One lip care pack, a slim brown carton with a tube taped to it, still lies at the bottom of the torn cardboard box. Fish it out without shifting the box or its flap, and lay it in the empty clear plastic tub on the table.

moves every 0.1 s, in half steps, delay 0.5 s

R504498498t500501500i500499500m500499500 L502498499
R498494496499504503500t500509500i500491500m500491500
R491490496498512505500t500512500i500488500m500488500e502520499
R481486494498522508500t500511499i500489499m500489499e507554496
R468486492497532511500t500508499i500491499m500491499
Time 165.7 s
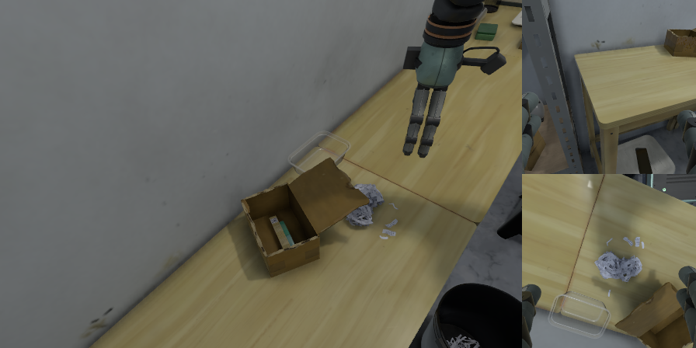C547 R559586357500600500464500407126t500425646i512574647m488574647e634505344 L471620172459529586591505541126t500575645i512426647m488426647e563564107

R456490490494544515500t500506500i500496500m500496500
R445494487491554516500t500498500
R436496482488560516500t500500501i500495501m500495501
R429498482487562514500t500501500i500498500m500498500
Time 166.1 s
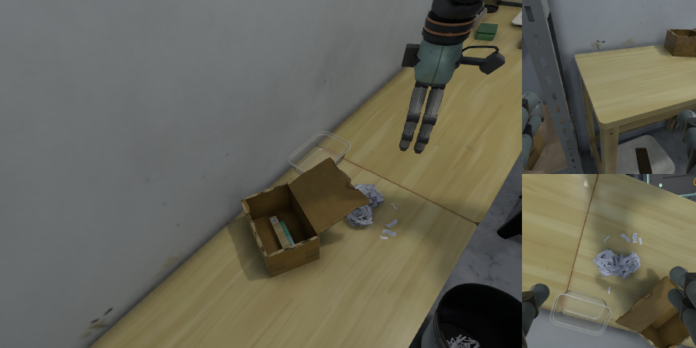C547 R557585357498600499458498409111t500435646i512563647m488563647e634506344 L471620172459529586591505541126t500575645i512426647m488426647e563564108

R425498479486562512500t500502500
R421498479485564510500t500507500i500496500m500496500
R420498478486562508500t500502500i500499500m500499500
R417498477485562506500i500501500m500501500
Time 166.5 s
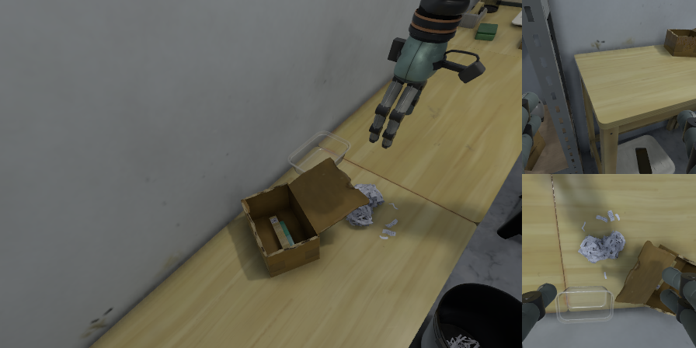C547 R544583354485599496426486434101t500439646i512557647m488557647e630531339 L471620172459529586591505541126t500575645i512426647m488426647e563564107

R416498475484562504500
R415498473483562502500
R417506472484562500500
R419520473485562497500
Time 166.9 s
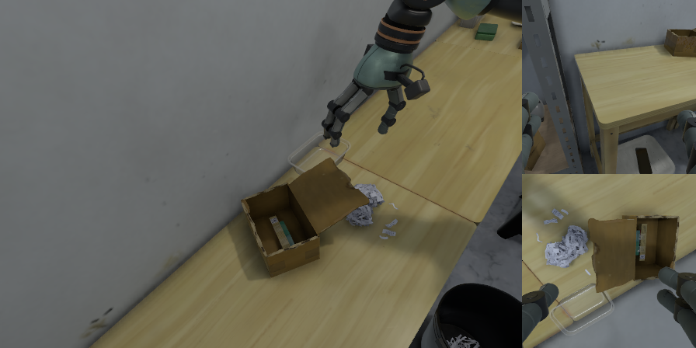C547 R529583351476597494408475471093t500444646i512554647m488554647e618546333 L471620172459529586591505541126t500575645i512426647m488426647e563564107

R431532474488556495500
R444540476491548496500
R460538481494538497500
R474528487496526497500
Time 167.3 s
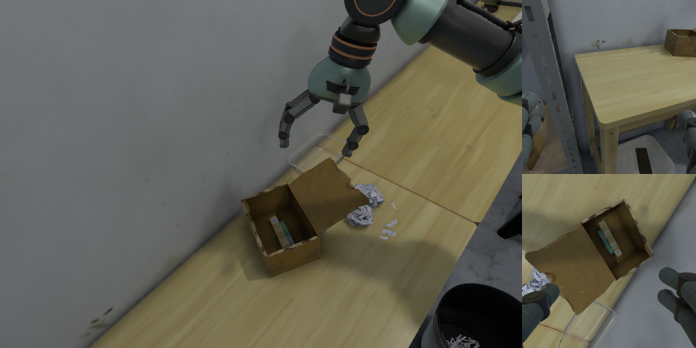C547 R509584346471596494406473519095t500443646i512555647m488555647e597558322 L471620172459529586591505541126t500575645i512426647m488426647e563564107

R486516492497516499500
hold
hold
hold
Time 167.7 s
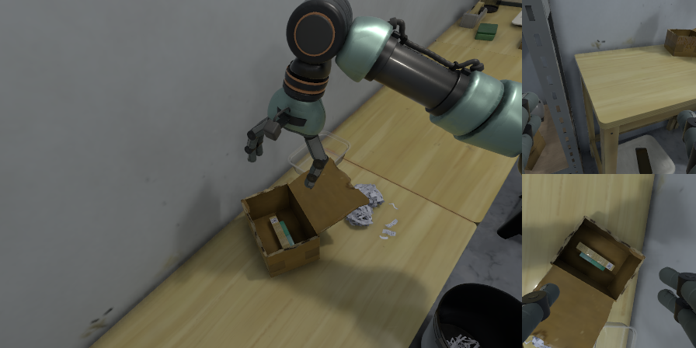C547 R494592340474596497421480559095t500443646i512555647m488555647e578561309 L470620172459529586591505541126t500575645i512426647m488426647e563564107

hold
hold
R505496502
hold
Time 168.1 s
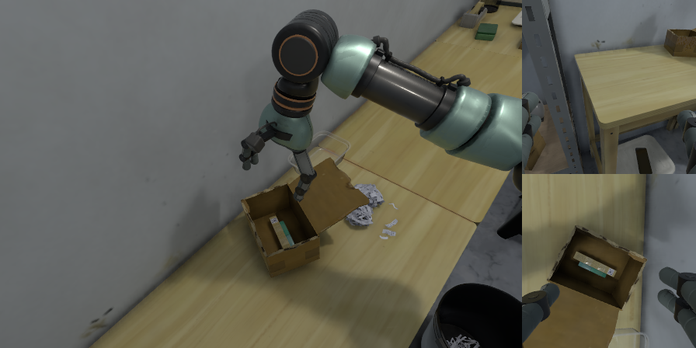C547 R492594339474597498426481564095t500443646i512555647m488555647e576561307 L471620172459529586591505541126t500575645i512426647m488426647e563564107

hold
hold
R502504499 L502504499
R502516499e496516497 L502516499e498518501
R502532499e497534499 L502532499e500536500
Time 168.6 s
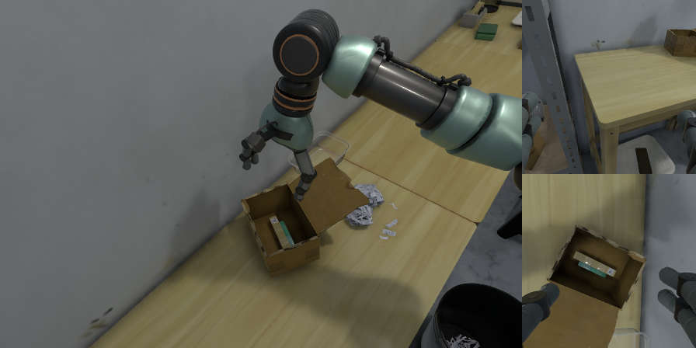C547 R492594339474596498426481564095t500443646i512555647m488555647e576561307 L471620172459529586591505541126t500575645i512426647m488426647e563564107

R502544499e497544499 L502544499e499546503
R502550499e499544498 L502552499e498550508
R503548501e499544498 L503550501e498548508
R503542501e499542498 L503542501e499544503
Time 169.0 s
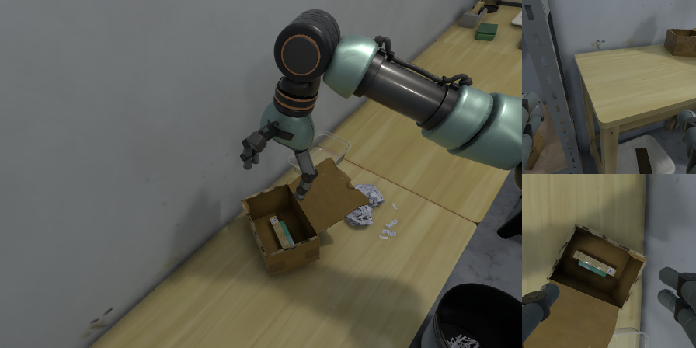C547 R492595339474596498426481564095t500443646i512555647m488555647e576561307 L471621172459529587591505541126t500575645i512426647m488426647e563564108

R503536501e497540499 L503536501e499540498
R503538501e497542499 L502536499e499542498
R502534499e496540500 L502534499e500540496
R502524499e496536500 L502524499e501534493
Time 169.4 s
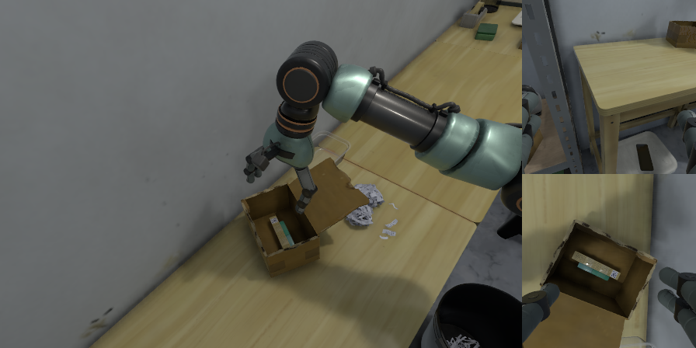C547 R492607339474597498426481564095t500443646i512555647m488555647e576572307 L471633172459529586591505541126t500575645i512426647m488426647e562576109

hold
hold
L503498501
R504502500
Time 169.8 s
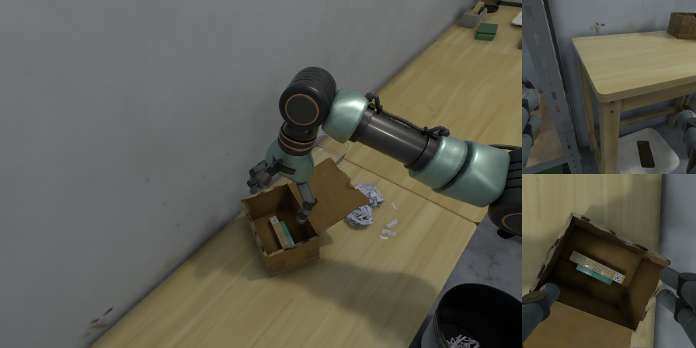C547 R492616339474597498426481564095t500443646i512555647m488555647e576581307 L471641172459529586591505541126t500575645i512426647m488426647e563585108

hold
R502502499
R502510499501498497500
R501524497499496494500
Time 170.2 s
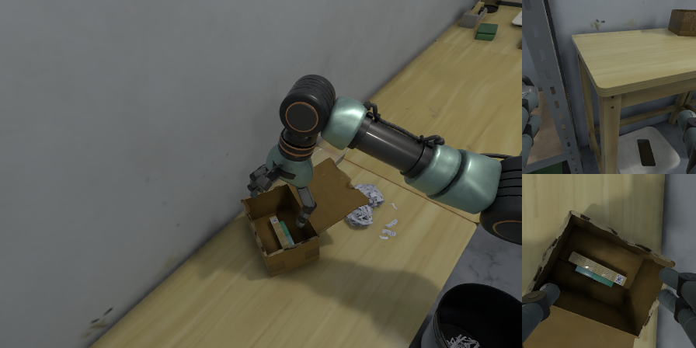C547 R492616339474596498426481564095t500443646i512555647m488555647e576583307 L471642172459529586591505541126t500575645i512426647m488426647e563586107

R499540498497494490500
R500552500495494487500
R500558500494496485500
R500560500495498487500
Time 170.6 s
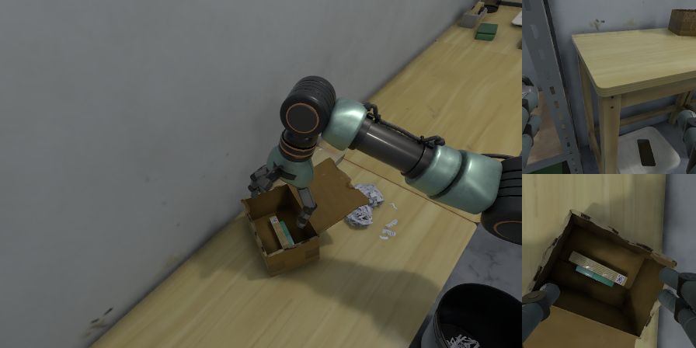C547 R492617339474597498426481564095t500443646i512555647m488555647e576584307 L470642172459529586591505541126t500575645i512426647m488426647e563586107

R502558499494500489500
R502550499496500493500
R503536501
R503524501
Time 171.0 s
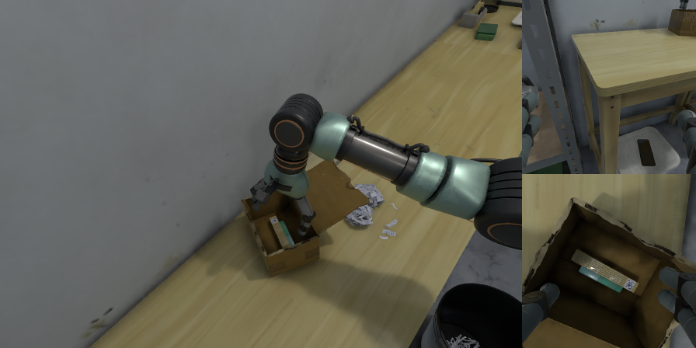C547 R492628339484598493422491561095t500443646i512555647m488555647e571581305 L470642172459529586591505541126t500575645i512426647m488426647e563586107

R503512501
hold
R502498499500500500500
hold
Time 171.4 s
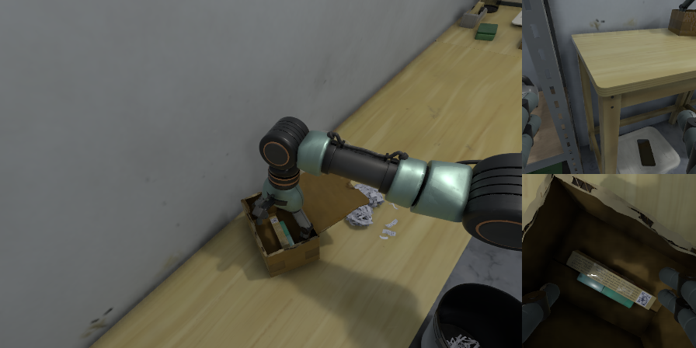C547 R492640339490599490421498561095t500443646i512555647m488555647e567579304 L470642172459529586591505541126t500575645i512426647m488426647e563586107

Rt500501500
R502502499500506500500t500505500i500497500m500497500
R502508499500512500500t500504500
R501510497500512500500i500498500m500498500
R501508497500510500500t500505500i500496500m500496500
R501508497500510500500t500498500i500500499m500500499
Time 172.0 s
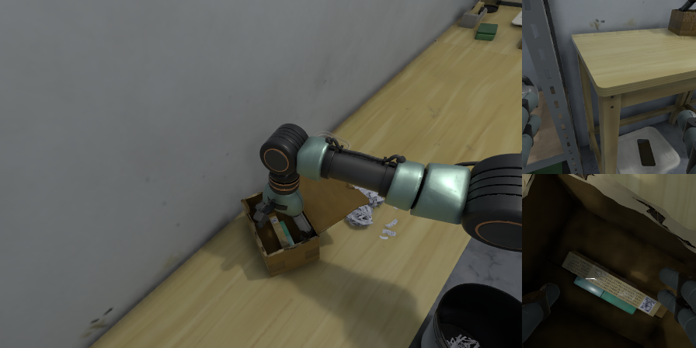C547 R492642339490599490421498561095t500443646i512555647m488555647e567579304 L471642172459529586591505541126t500575645i512426647m488426647e563586107

R500506496501508502500t500502500i500497500m500497500
R500502496501506502500i500496500m500496500
R500500496t500503499i500494500m500494500
R500498496t500503500i500495500m500495500
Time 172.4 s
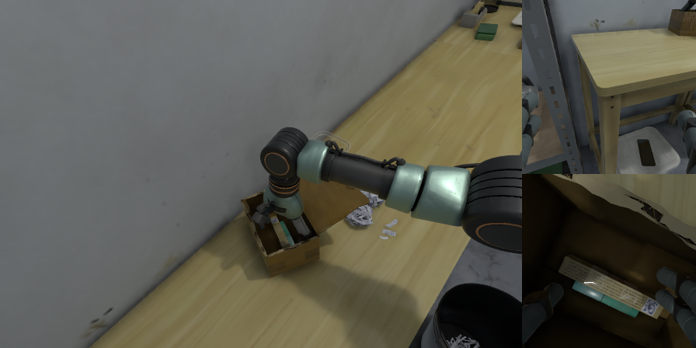C547 R492644338489599491426498568087t500448646i512552647m488552647e567579304 L470642172459529586591505541126t500575645i512426647m488426647e563586107

R500498496t500503500i500495500m500495500
R502498495500498500500i500496500m500496500
R503498496500494500500t500507500i500495500m500495500
R503498496501494502500t500503500i500496500m500495500
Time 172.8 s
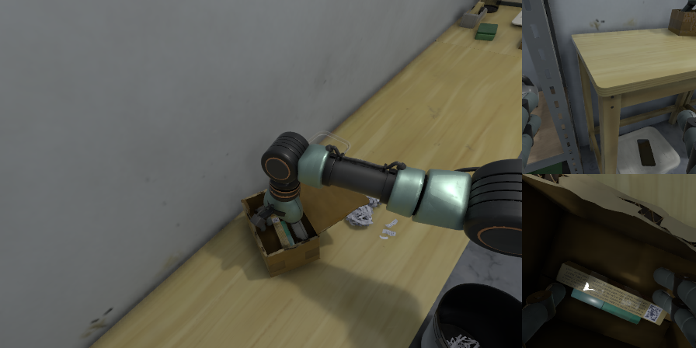C547 R491645338489599492430497571083t500449646i512549647m488549647e567580303 L470642172459529586591505541126t500575645i512426647m488426647e563586107

R504498495501494502500t500507500i500495500m500495500
R504498495500492500500t500504500i500496500m500496500
R504498495500490500500t500504500i500495500m500495500
R504498495500490500500t500505500i500496500m500496500
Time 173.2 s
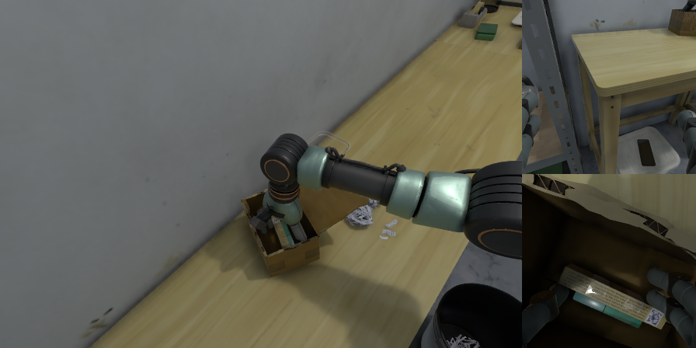C547 R491645337489599492429497570074t500453646i512543646m488544646e567580302 L470642172459529586591505541126t500575645i512426647m488426647e563586107

R504498495500490500500t500505500i500495500m500495500
R504496495501488502500t500505500i500495500m500496500
R506498494501488502500t500505500i500495500m500495500
R507498496500488500500t500505500i500496500m500496500
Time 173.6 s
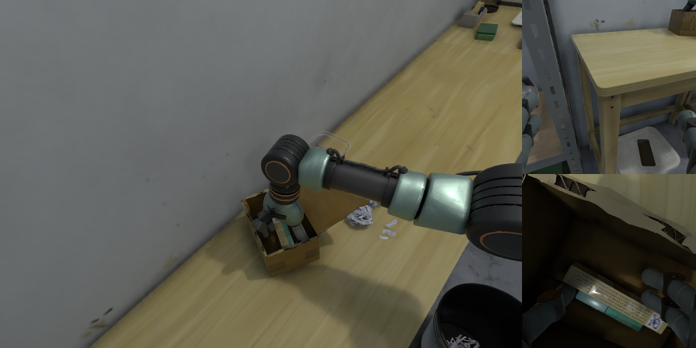C547 R491645336489599492425497566062t500459646i512538647m488538647e567581302 L471642172459529586591505541126t500575645i512426647m488426647e563586107

R507498496500486500500
R508498493500484500500t500508498i500494499m500494499
R508500493500484500500t500506500i500495500m500495500
R508498493501482502500t500505500i500495500m500495500
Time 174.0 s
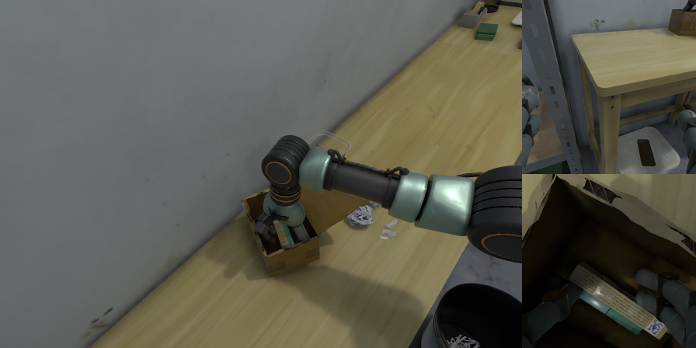C547 R492645334489599491419496558050t500465646i512532647m488533647e568582301 L470642172459529586591505541126t500575645i512426647m488426647e563586107

R506498494501484502500t500504500i500496500m500496500
R506498494500486500500t500505500i500495500m500495500
R504498495498486501500m500495500
R504498495498486501500t500504500i500496500m500496500
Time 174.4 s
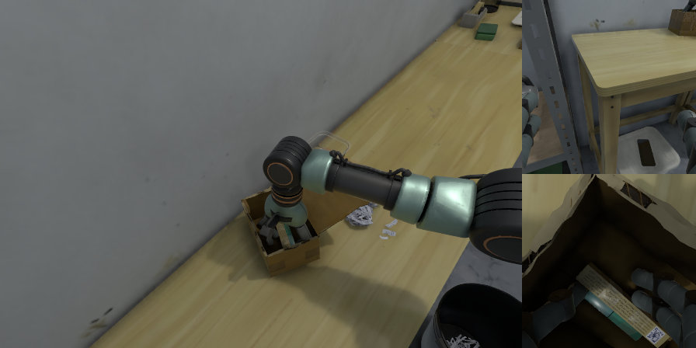C547 R493645333490599490413496549037t500473645i512527646m488527646e569582301 L470642172459529586591505541126t500575645i512426647m488426647e563586107

R504498495500486500500t500504500i500496500m500495500
R503498494500486500500t500505500i500496500m500495500
R504498495501488502500i500496500m500495500
Rt500505500i500496500m500499500
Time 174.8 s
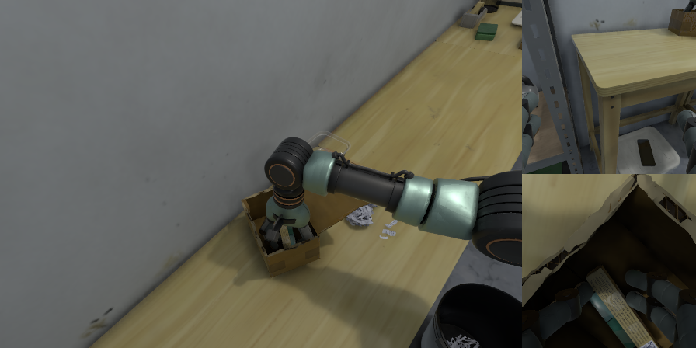C547 R494645332490599489408495538027t500478645i512522646m488522646e569583301 L471642172459529586591505541126t500575645i512426647m488426647e563586107

R504498498t500499500i500496500m500501500
Ri500496500
Ri500495500
Ri500495500
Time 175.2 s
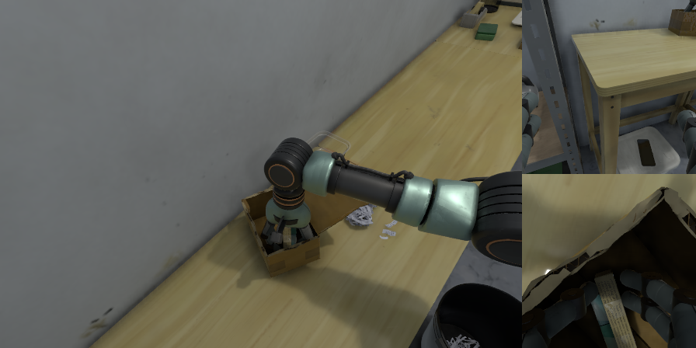C547 R494645331491599488404495529018t500482645i512517646m488518647e570583300 L470642172459529586591505541126t500575645i512426647m488426647e563586107

Rt500503499i500499499m500498499
R503496501t500508497i500497498m500494498
Rt500512496i500494497m500492497
R501494502i500493497m500492498
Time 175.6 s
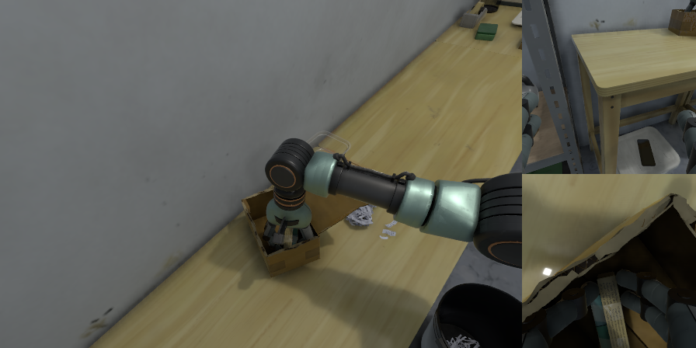C547 R494645331491599488404495528018t500481646i512513647m488519647e570584300 L471642172459529586591505541126t500575645i512426647m488426647e563586107

R499484503i500492497
R498466505
R498444505501500502500
R497428504503500505500
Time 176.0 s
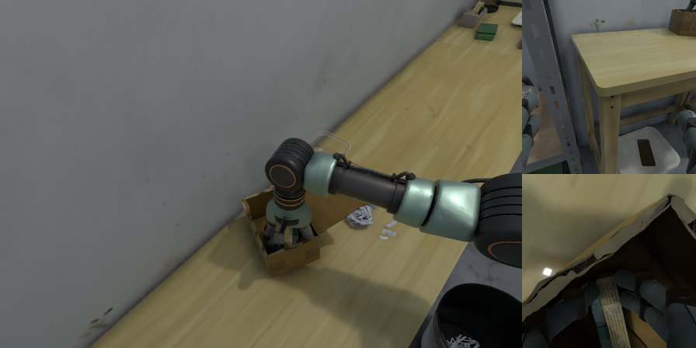C547 R494644331491599488404495528014t500484645i512513646m488517646e570584300 L470642172459529586591505541126t500575645i512426647m488426647e563586107

R499418498506500511500
R501416497507502512500
R505412504507508512500
R508416519504512512500
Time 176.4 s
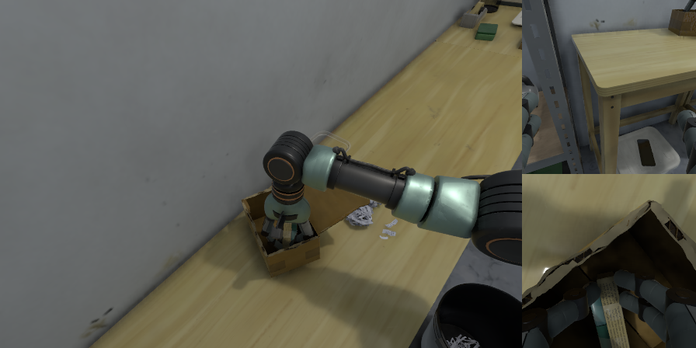C547 R493638332491599489404494528013t500484645i512513646m488516646e570583301 L470642172459529586591505541126t500575645i512426647m488426647e563586107

R514438542499520510500
R520454562493530508500
R524464573490534507500
R524468573490532507500
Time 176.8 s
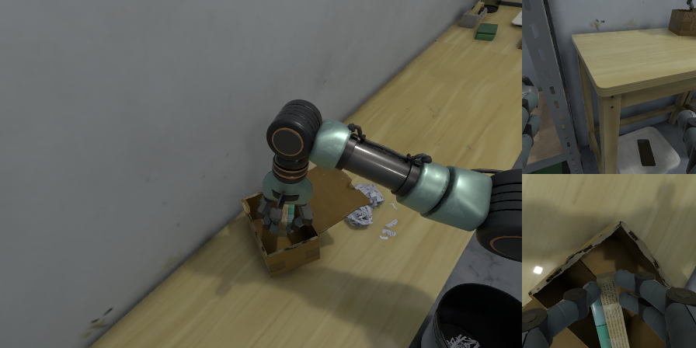C547 R493622332483598493405486529013t500484645i512513646m488516646e572584302 L471642172459529586591505541126t500575645i512426647m488426647e563586107

R526470573490534507500
R527476570490534507500
R527486567490532510500
R527492567488530511500
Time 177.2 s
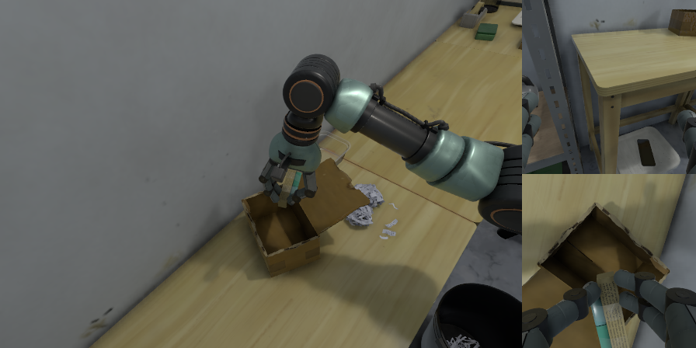C547 R496609344475597495415480548013t500484645i512513646m488516646e578580313 L470642172459529586591505541126t500575645i512426647m488426647e563586107

R531500565488530511500
R531506565489530513500
R532514562489530513500
R532520560487528514500
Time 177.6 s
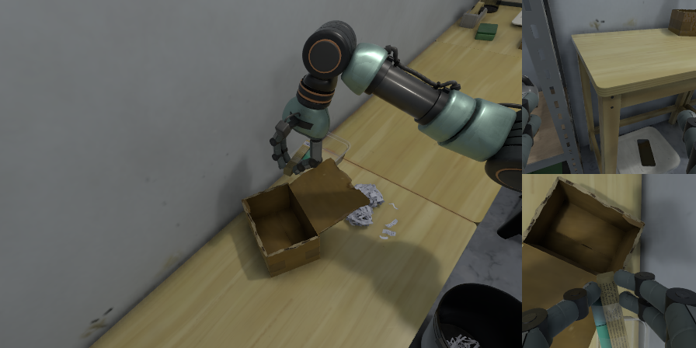C547 R501604357469595495429480567013t500484645i512513646m488516646e583576321 L471642172459529586591505541126t500575645i512426647m488426647e563586107

R535528561485528515500
R536534558485526515500
R531534549487522514500
R525532539489518513500
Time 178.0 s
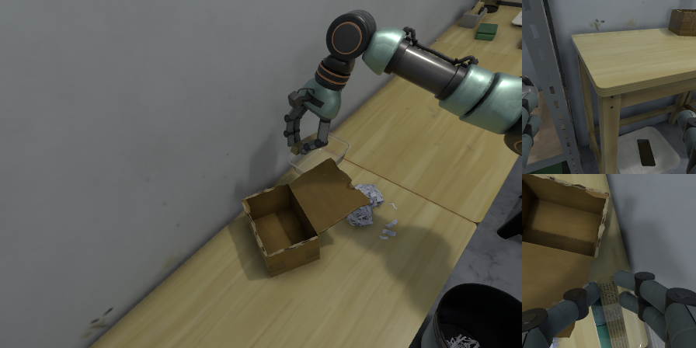C547 R508605373458591495450482585013t500484645i512513646m488516646e594570330 L471642172459529586591505541126t500575645i512426647m488426647e563586107

R519524526491514509500
R513514516496508505500
R507506508499504503500
R503500501
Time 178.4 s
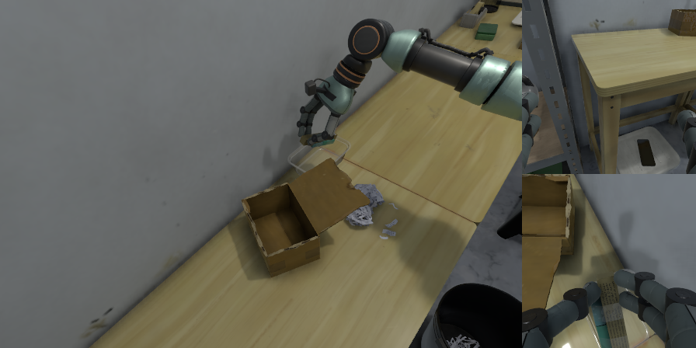C547 R514612386447585494469488594013t500484645i512513646m488516646e602568334 L471642172459529586591505541126t500575645i512426647m488426647e563586107

hold
hold
hold
hold
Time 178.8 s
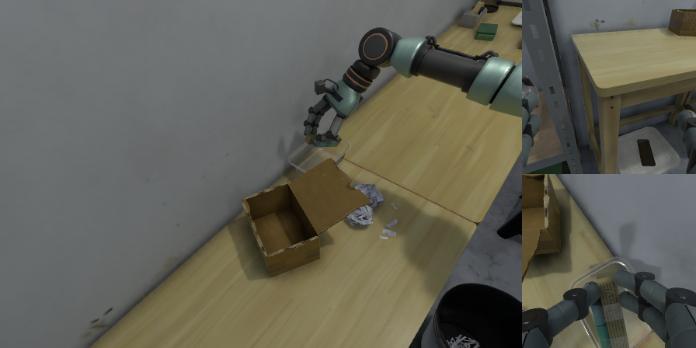C547 R517616390443582494476491597013t500484645i512513646m488516646e603567334 L471642172459529586591505541126t500575645i512426647m488426647e563586107

R500498496t500508497m500492497
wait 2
R501498497
R503508496
R503522496502498499500
